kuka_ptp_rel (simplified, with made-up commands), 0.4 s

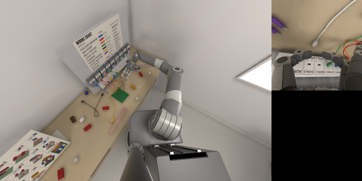R joints 32 100 83 77 -103 70 -136, 730 203 73, 11 43 -90, -93 37 7, 27, tips 0 -26 157, 30 123 158, 0 24 160, -30 124 157. Torso joints 853. Base. Head -4 62. Camera 4 152 923, 47 -3 -88, -7 -100 0

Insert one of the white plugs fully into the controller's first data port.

PTP_REL {A1 -2.20, A2 4.38, A3 -1.09, A4 -3.33, A5 -3.10, A6 -3.79, A7 4.03}
